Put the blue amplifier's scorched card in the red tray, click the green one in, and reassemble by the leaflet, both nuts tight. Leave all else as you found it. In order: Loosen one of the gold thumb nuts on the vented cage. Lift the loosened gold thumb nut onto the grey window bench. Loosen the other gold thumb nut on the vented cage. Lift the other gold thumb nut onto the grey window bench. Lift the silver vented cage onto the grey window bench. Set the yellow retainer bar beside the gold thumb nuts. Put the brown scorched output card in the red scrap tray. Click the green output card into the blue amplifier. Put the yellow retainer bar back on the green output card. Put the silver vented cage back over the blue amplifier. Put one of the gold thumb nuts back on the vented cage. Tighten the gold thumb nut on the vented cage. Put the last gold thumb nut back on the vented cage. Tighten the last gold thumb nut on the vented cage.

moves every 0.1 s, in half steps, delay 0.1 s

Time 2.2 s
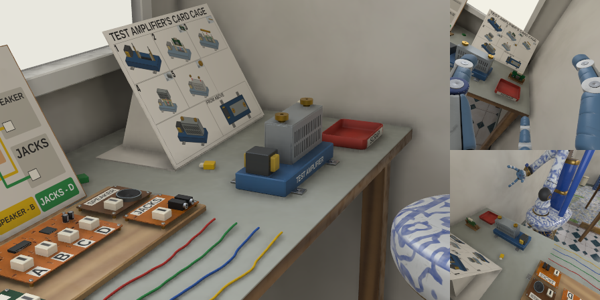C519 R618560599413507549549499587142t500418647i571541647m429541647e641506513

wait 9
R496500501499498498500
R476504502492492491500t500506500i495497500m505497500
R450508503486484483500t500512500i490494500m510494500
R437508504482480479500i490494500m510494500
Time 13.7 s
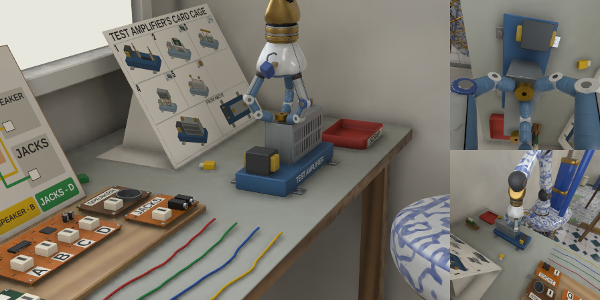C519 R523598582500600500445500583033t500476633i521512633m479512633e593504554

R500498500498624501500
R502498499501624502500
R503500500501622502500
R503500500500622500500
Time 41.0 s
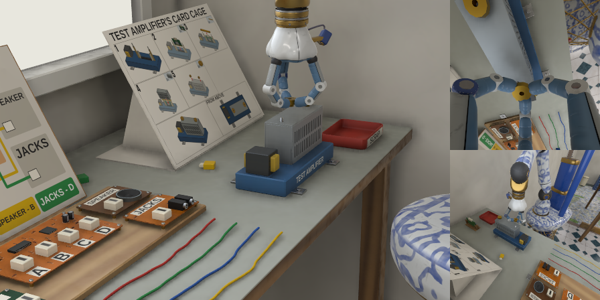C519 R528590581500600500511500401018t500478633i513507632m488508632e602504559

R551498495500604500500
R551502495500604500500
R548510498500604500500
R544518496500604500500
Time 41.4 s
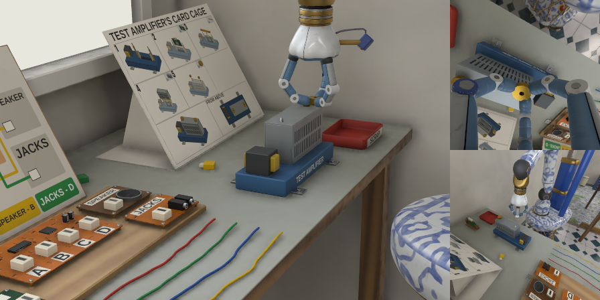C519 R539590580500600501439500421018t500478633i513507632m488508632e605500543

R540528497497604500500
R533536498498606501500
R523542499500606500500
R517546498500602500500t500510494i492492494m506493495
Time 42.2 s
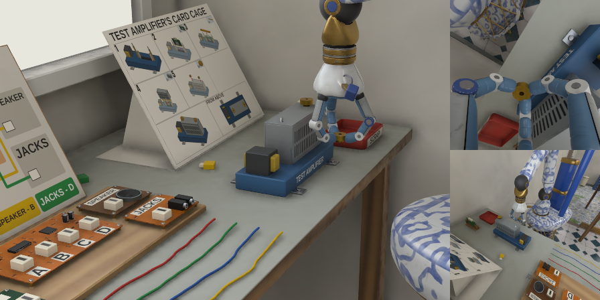C519 R549609579500600500411500545018t500478633i513507632m488507632e606499542

R499568498
R500550497
R500532497
R500522500
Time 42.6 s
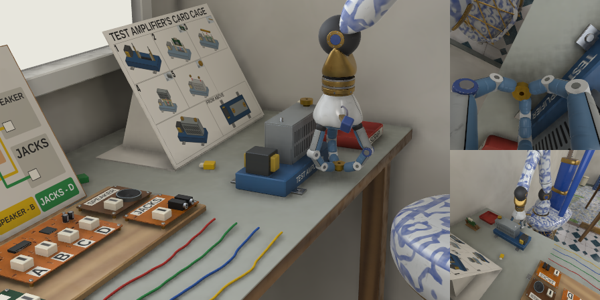C519 R549621579500600500412500547018t500478633i513507632m488507632e604503556

R500516500
R500510500
R500504500
Rt500510493i493493494m505493496
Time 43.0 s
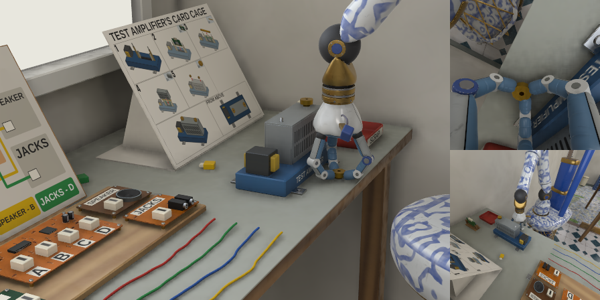C519 R549625579500600500412500547018t500478633i513507632m488507632e602504560

R500500500500502500500
hold
hold
Rt500508496i495494496m504495497
R500498500t500503499i498498499m502498499
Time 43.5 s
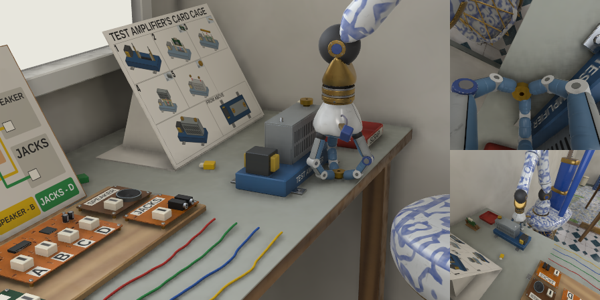C519 R549625579500600500412500548018t500478632i513507632m487507632e602504560

R500496500t500499500i501500500m499500500
R500494500t500499500i501501500m499501500
R500480500t500498499i502501499m498501499
R500460500t500498499
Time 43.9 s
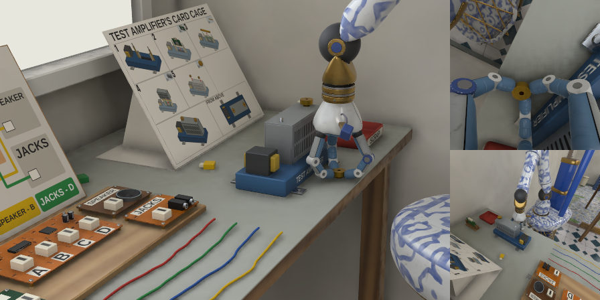C519 R549624579500600500412500548022t500476633i514508632m486508632e602504559

R501434502t500495499i507503500m494503500
R501416502500504500500i508505501m492504501
R501410502500524500500t500499501
R498416504500548500500t500502500
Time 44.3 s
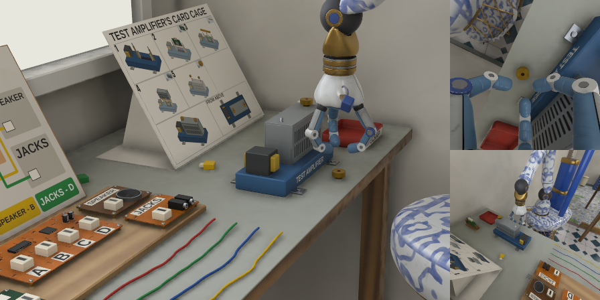C519 R549612579500600500413500549031t500472632i519510632m482511632e606500547

R496424511497576500500t500503501
R495434515497596500500
R492442525500606500500
R489452533500608500500
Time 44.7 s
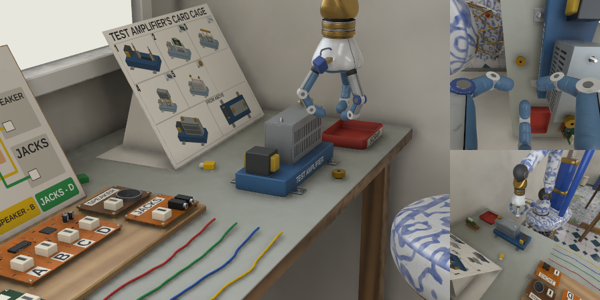C519 R548594582500600500455500589036t500474633i523513633m477513633e606499535

R484468546500608500500
R480484557500606500500
R478494561500606500500e504512581
R477498559501608502500e500516577
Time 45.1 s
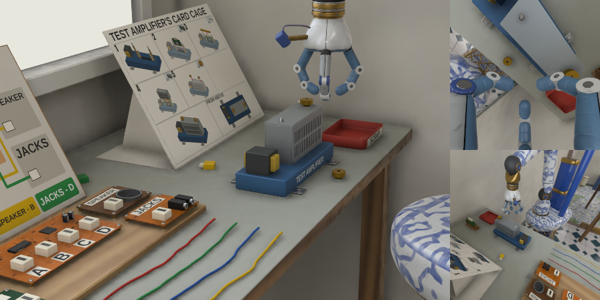C519 R544588591500600500530500595036t500474633i523513633m477513633e606500543

R477500559501608502500
R479504558501606502500
R480516554501606502500
R484528543503602500500
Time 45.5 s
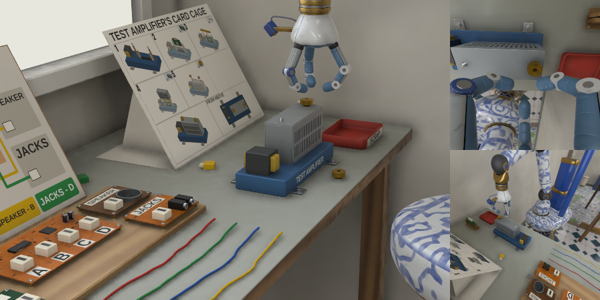C519 R540589604500600499588500548036t500474633i523513633m477513633e605503558

R490534525503586500500
R497534508501566502500
R500526500501548502500
R502520499501534502500
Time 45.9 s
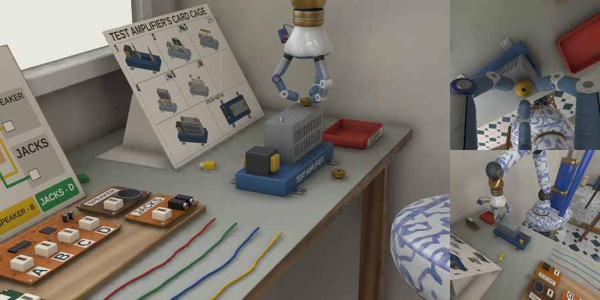C519 R538596608500600499600500492036t500474633i523513633m477513633e601506564

R502510499501518502500
R500502500
hold
hold
R502500499500498500500t500503500i497499500m503499500
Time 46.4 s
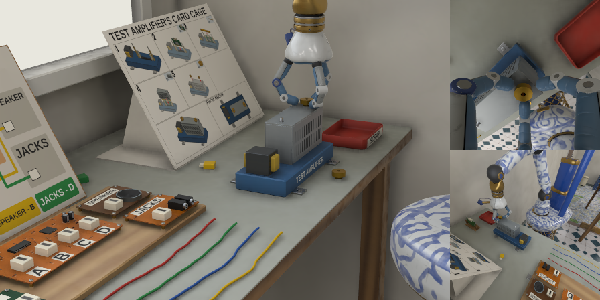C519 R538598608500600500598500480036t500474633i523513633m477513633e600506564

R502500499500496500500t500505500i495497500m505498500
R503500500500494500500
Rt500504500i495497500m505497500
R500500500500496500500t500499500i495497500m505497500
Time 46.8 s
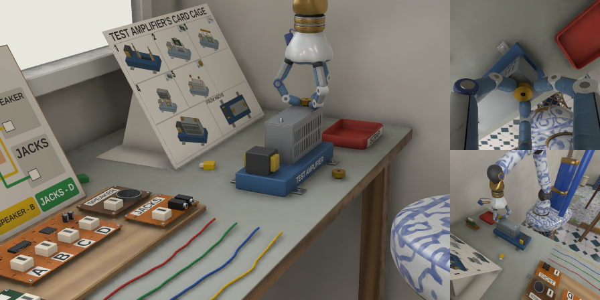C519 R538598608499600500598501482029t500478633i520512633m480512633e600506563

R500500500499494498500i495497500
R502500499499488498500t500498499i495497500m505497500e505502509
R501500502500478500500i495497499m500500499
R500500503500440500500t500503499i497498498m503498498
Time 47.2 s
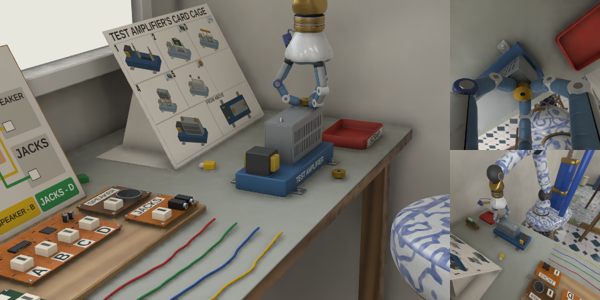C519 R538598608500600500599500488022t500477633i514508633m485509633e600506564

R498500501500400500500t500507497i494497495m507496495
R497498503500382500500t500509496i492494493m510494493e515506521
R497498503500378500500t500509495i491493492m511494492
R497498503500376500500m510494493
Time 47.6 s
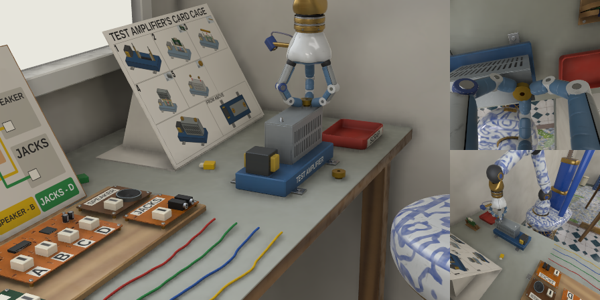C519 R538598609500600500588500547019t500478632i512509632m487508632e602507567

R498498501500376500500e518512527
R498498501500378500500i492493493
R497498500500376500500e520516533
R497498500502376499500
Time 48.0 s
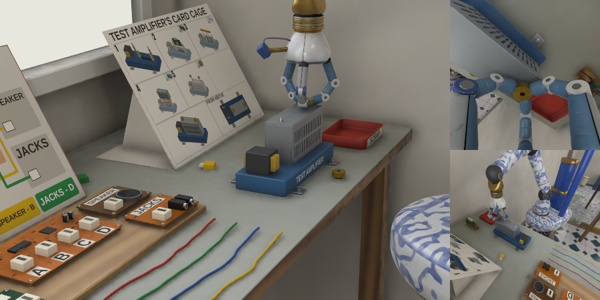C519 R537598609500600500519500598018t500479632i512508632m487508632e606509573

R497498500500378500500e521522537
R497498497499378498500
R499498498499378498500e522528541
R499498496502376499500
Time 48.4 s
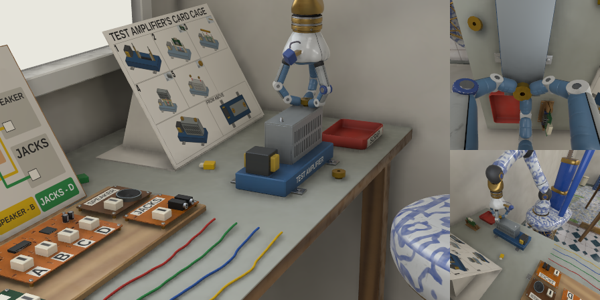C519 R537598609500600500435500576018t500479632i513508632m488509632e610513580

R500498497500376500500e524534543
R500498497500378500500m508493494
R500498497499378498500e519540544
R502498496502376499500
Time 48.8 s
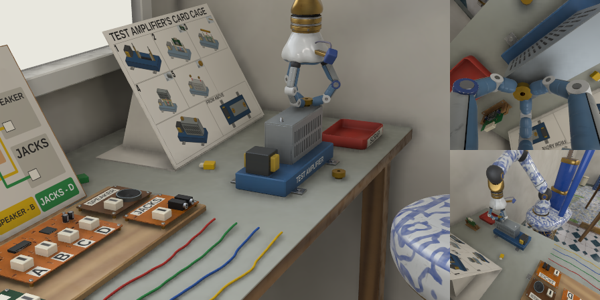C519 R536598608500600500400500497018t500479632i513508632m488509632e615520589

R503500497500378500500e514544541
R503498497500378500500
R503498497500378497500e509548538
R504500499502376499500
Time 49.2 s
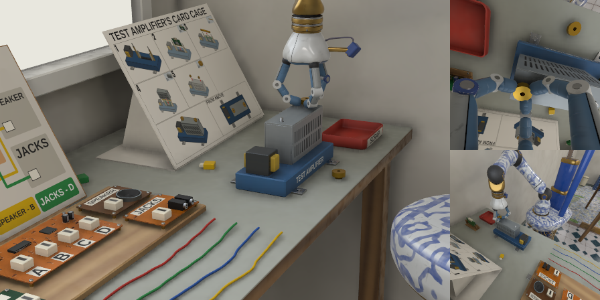C519 R537598607500600500439500420018t500479632i513508632m487508632e618529597

R503500500499376498500
R503498500502378499500e503546531
R503500500502378499500
R504500502500376500500
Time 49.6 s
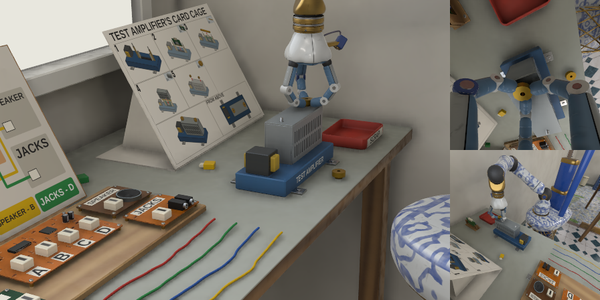C519 R538598607500600500524500403018t500479632i513508632m487508632e619539604

R503498503499384498500e495542522
R501500502500428497500i492492494
R500500500502472499500
hold
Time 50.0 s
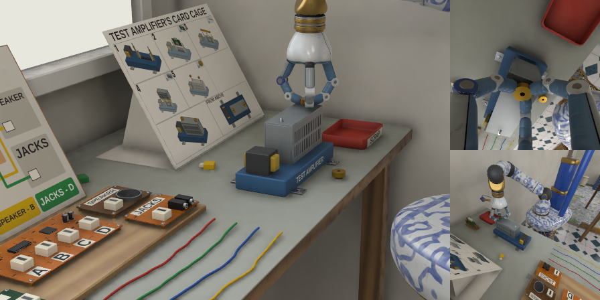C519 R538598608500600500583500444018t500479632i513508632m487508632e619547608

Rt500506496i495494496m505495496
Rt500504497i496496497m503496497
R498498501t500502499i499499499m501499499
R497498503500504500500t500499500i500501500m500501500
R497500503500514500500i501500500m499500500
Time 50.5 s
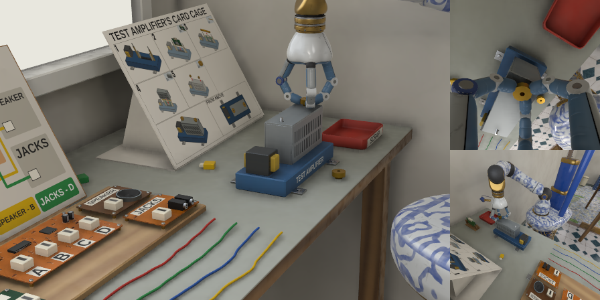C519 R538598608500600500585500448019t500478632i513508632m487509632e619547608

R497500503500530500500t500498500i501500500m499500500
R498500501500566500500t500497500i502500499m498500499e502482490
R497500500498600501500t500495500i506503499m494502499
R497500500498618501500t500498500i507504499m493502499
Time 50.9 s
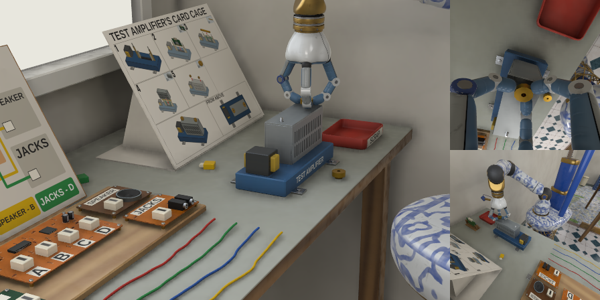C519 R538598608500600500570500428024t500476632i515509633m485511633e619544607

R499498498500622500500t500500501i506503500m493501500e501454473
R499498498501620502500i503501501m497501501
R498500501500620503500t500501500
R498500501498620501500e495458467
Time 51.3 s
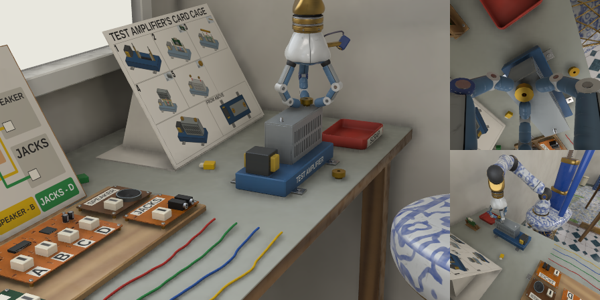C519 R537598608500600500491500400034t500475633i521513632m478512632e619535602

R501498502498620501500m501499500
R500498500500620500500e491460465
R500498500500620500500
R498500501498620501500
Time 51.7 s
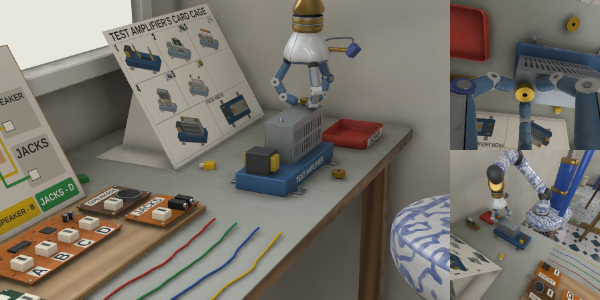C519 R537598608500600500418500443034t500475632i522512633m479512633e617526594

R498498501500622503500e483460459
R501498502501620502500
R501500502500620500500e482468460
R501500502500620500500
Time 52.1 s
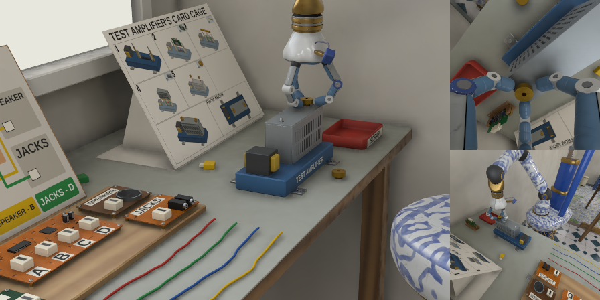C519 R537598608500600500404500527034t500475632i522512633m479512633e614517586

R501498502501620502500
R500498500501620502500e481476463
R500498500500620503500
R503500503500618503500
